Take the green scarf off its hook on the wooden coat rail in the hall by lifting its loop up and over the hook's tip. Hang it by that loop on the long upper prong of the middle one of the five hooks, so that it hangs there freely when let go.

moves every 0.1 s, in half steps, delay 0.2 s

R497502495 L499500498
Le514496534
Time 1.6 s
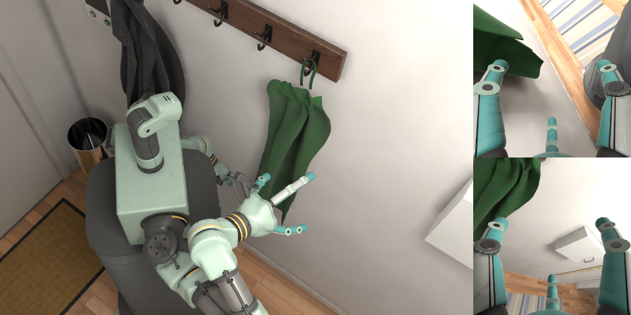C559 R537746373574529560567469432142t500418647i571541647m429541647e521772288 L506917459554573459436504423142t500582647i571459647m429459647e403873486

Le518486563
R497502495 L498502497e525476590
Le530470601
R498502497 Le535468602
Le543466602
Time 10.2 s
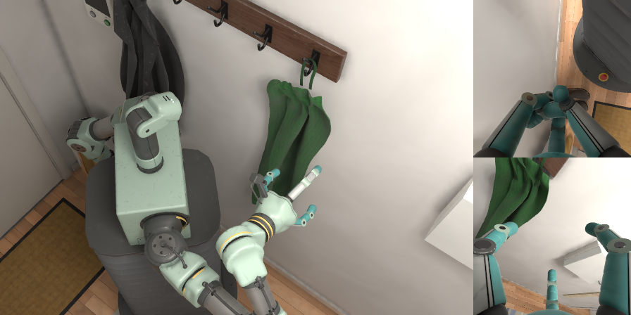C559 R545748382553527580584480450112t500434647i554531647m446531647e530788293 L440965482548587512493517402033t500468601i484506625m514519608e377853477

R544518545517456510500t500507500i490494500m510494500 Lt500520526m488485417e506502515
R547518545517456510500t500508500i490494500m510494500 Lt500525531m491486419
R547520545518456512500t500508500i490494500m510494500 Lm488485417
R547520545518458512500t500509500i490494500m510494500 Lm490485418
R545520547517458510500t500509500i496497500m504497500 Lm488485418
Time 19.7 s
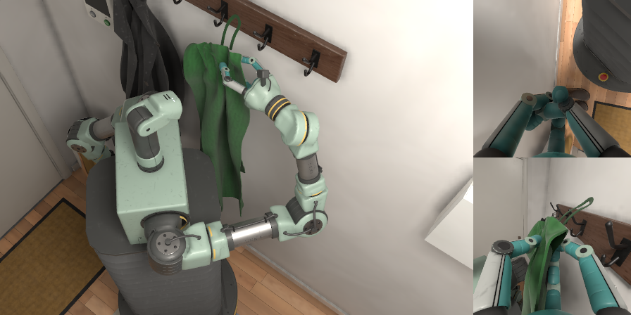C559 R500730456434495575569537562012t500474645i506505645m497506645e549796383 L440965482548587512493517402033t500467599i484505624m515519607e377853476

R410502563e486460532 Li517495406m490485419
R437502542e492462516 Lt500521528i517496406m490487419
Re496482508 Lt500525531i519494405m490485419
Lt500526531i520494405m490487419
Lt500522528i517496406m490485419
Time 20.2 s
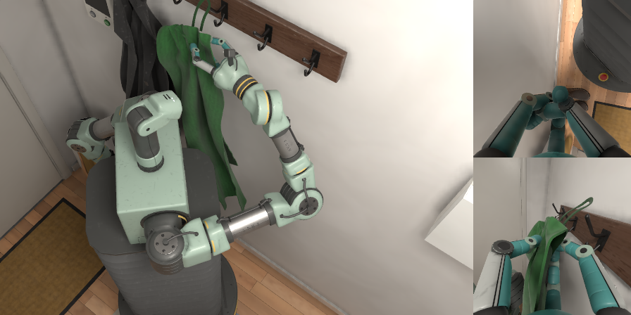C559 R484730468435495576569537562012t500474645i506505645m497506645e547789389 L440965482548587512493517402033t500467600i483505624m515519607e377853476

Lt500526531i519494405m490486419
Lt500524531i517495406m488486418
R500510503500502503500 Lt500520529i520494405m490486419
R505522511502504506500 Li517496406m488485418
R513538518505504507500 Li516495406m491487420
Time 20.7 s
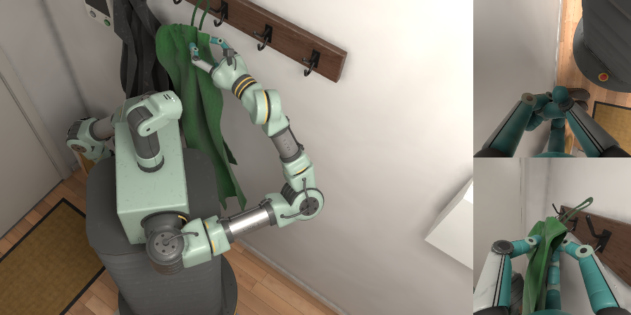C559 R484730469435494576569538562012t500474645i507505645m497506645e547789389 L440965482548587512493517402033t500468598i483505624m515519607e377853476

R516544523 Li520495405m488485419
R515548521 Li519494405m489485419
R514548520 Li520495405m491487420
R510546515 Li520494406m492487418
R509544513 Lt500521529i519494405m490486420
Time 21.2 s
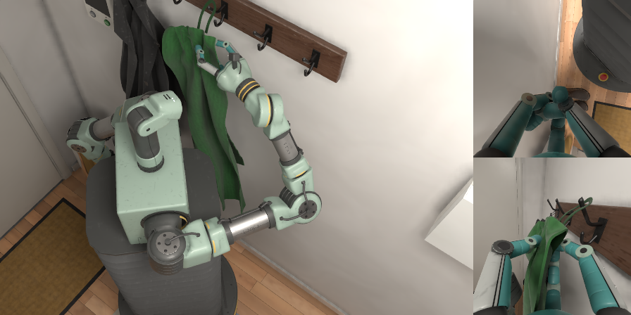C559 R488738474437491577569538561012t500474645i507505645m497506645e547799390 L440965482548587512493517402033t500467598i483505624m515518607e377853476

R508540511502500499500 Li519495407m488485419
R509536513505500497500 Li520495405m490485419
R513530518513498491500 Lt500527532i516496406m490487420
R518524522522498482500 Lt500524532i518495407
R520522525530496476500 Lt500526532i520494405m491486419
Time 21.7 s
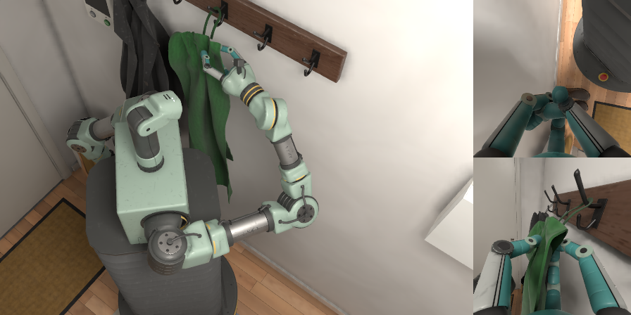C559 R491747477436490576570535563012t500474645i506505645m497506645e546807390 L440965482548587512493517402033t500467599i483505624m515519607e377853476

R522520524534496471500e482524530 Li518495407m490487420
R523520525536496472500e484520526 Lt500523528i520495405m490485419
R523518525536496472500e485508528 Lt500524531i518495406m490487420
R518514519528498478500e487506524 Lt500520529i520494405m488486419
R509508509e489502520 Lt500520530i517496406m490487420
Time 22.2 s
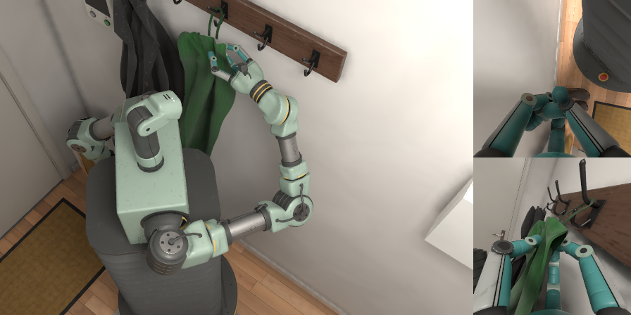C559 R496751484432486571571507570012t500474645i506505645m497506645e544812394 L440965482548587512493517402033t500468597i483505624m515518607e377853476

R500504500508500494500e493498515 Lm488486419
Rt500525488i473484477m525481476e493498515 Li519495407
Rt500522490i476485480m522483480 Lt500521530i518496405m489485419
Li517497406m489486418
Rm523483479 Li517496407m490485419
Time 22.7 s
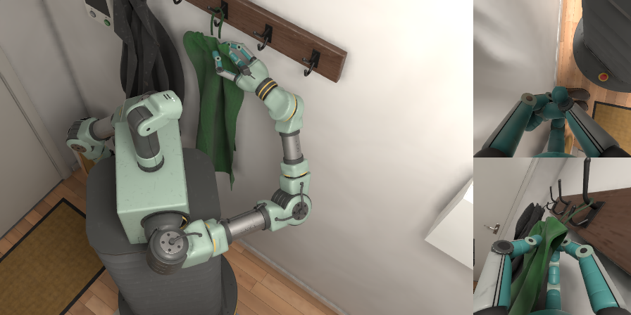C559 R498751485430484570571497570012t500474646i507505645m497506645e543813395 L440965482548587512493517402033t500467598i483505624m515518606e377853476

R498502497t500514494i488492489m510490489 Li518495406m488486418
R498502497499500498500t500499499i510505499m487504499 Li520495405m488485419
R499502498t500489501i524513501m472512502 Lm490487420
R499500498t500488501i526513502m471513503e499488506 Lt500527532i518496407m490486419
Rt500488501i521511502m471512502e501484504 Lt500524531i516496406
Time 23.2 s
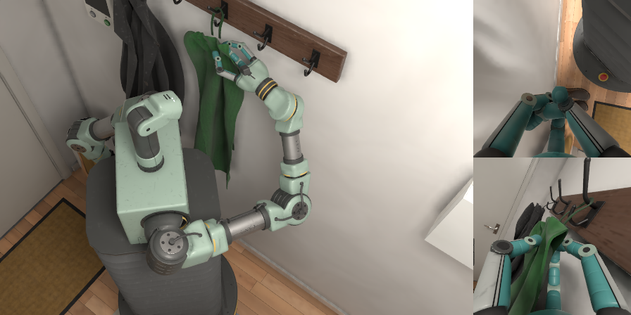C559 R498751486430485570571497570023t500471645i513509644m490510643e543812395 L440965482548587512493517402034t500467599i483505624m515518606e376853476

R499500498t500495501i509505501m487505501 Lt500525531i518496407m490487420
R500500500t500499500m496501500 Li518496406m491487418
R502502496t500501500m501499500 Li520495406m490486420
R514508485m502499500 Li520495405m488485419
R528514470t500501500 Lt500522531i520494406m490487420
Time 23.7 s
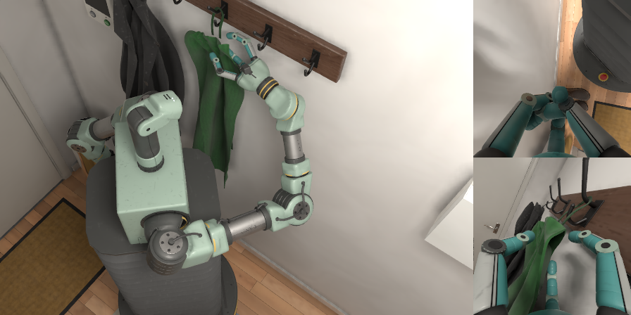C559 R499752486430485570571497570062t500461647i533519647m465520647e544811394 L440965482548587512493517402033t500467598i483505624m515518606e377853476

R542522456 Lt500522531i520495405m491487420
R548524444t500495500i505503500m496503500 L498502497i519494406m492488419
R549526434t500493500i506503500m494504500 Li520494406m488486419
R542528424i506503500 Li519494407
R530528408 Lt500522531i518495407m492487418
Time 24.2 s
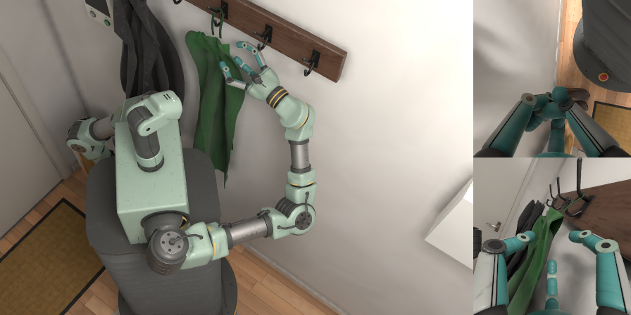C559 R507755478430485570571497570068t500458646i536521647m464521647e546815386 L440965482548587512493517402033t500468597i483505624m515518606e377853476

R520530390 Li520495406m490487420
R514530378 Lt500522531i520495405m492487418
R510528383 Lt500522530i517495407m490487420
R506520418 Lt500522531i519496407m491486419
Lt500521529i521494405m490487420
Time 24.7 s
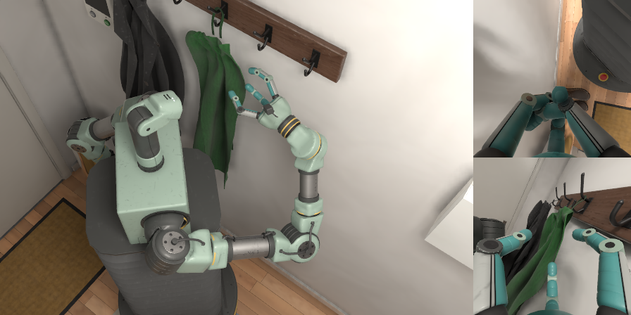C559 R513761457431485570572497570075t500455646i539522647m461523646e549824368 L440965482548587512493517402033t500467599i483505624m515518606e377853476

R496504488 Lt500525531i517495407m488485419
Lt500527532i517496406m490486419
Li518496407m491487420
Lt500522529i516496406m488485419
Li521495405m491487420
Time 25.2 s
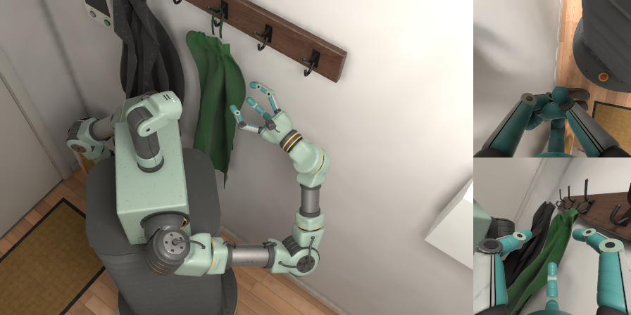C559 R514763452430485570571497570075t500455646i539522647m461523646e548826364 L440965482548587512493517402034t500467599i483505624m515518606e377853476

R497500492 Li520495406m492487418
R497500492 Lt500525532i519494406m490487420
R498500494 Lt500525533m490486420
hold
Li520494406m490487420
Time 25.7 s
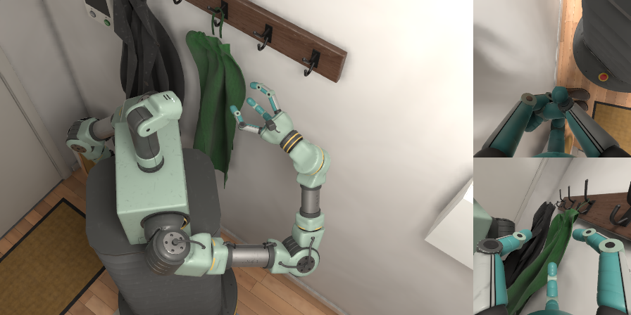C559 R514763451430485570571497570075t500455646i539522647m461523646e548826363 L440965482548587512493517402033t500468597i483505624m515518606e377853476

Li518495407m492487419
Li519494406m490487420
Lt500525533i519494407m490486420
Li518495407m491487420
Lt500525533i520493405m488486419
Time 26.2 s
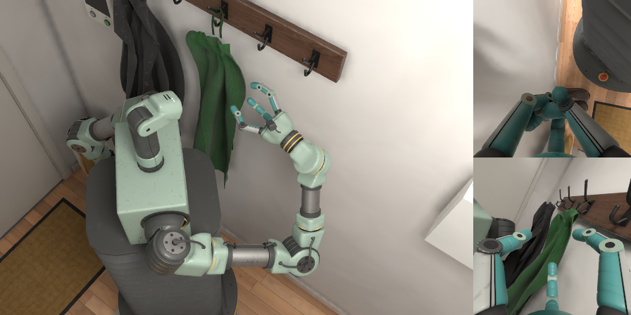C559 R514763451430485570571497570075t500455646i539522647m461523646e548826363 L440965482548587512493517402033t500467598i483505624m515518606e377853476

Lt500525532i517496407m490485419
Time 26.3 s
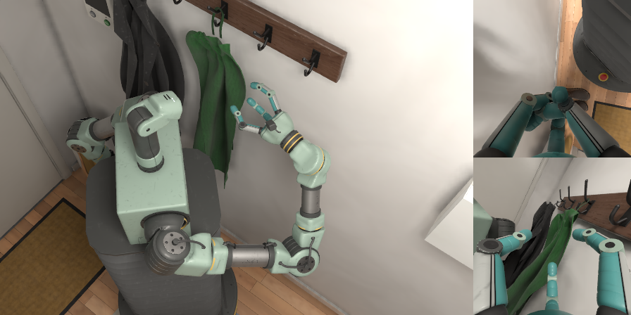C559 R514763451430485570571497570075t500455646i539522647m461523646e548826363 L440965482548587512493517402033t500467598i483505624m515518606e377853476

Li517496406m488486419
Lt500521529i520494406m490487420
Lt500526532i518496407m492487419
Lt500525531i520494405m490487420
Li517496407m491487419
Li520494406m490486420
Li519495408
Lt500522532i520494406m491487420
Lt500522531i520495406m492487419
Li519494406m488486419
Lt500522531i520495406m489485420
Li518495407m489486419
Li520495405m489485420
Li517496407m489486419
Lt500522531i521494406m490487420
Li519495408m489486419
Lt500522530i520495406m490486420
Lt500521529m491487420
Lt500525531m488486419
Lt500527533m490486420
Lm490487420
Lm488486419
Lt500522529m489486420
Lm491487420
Lt500525533m492487419
Lm490485420
done
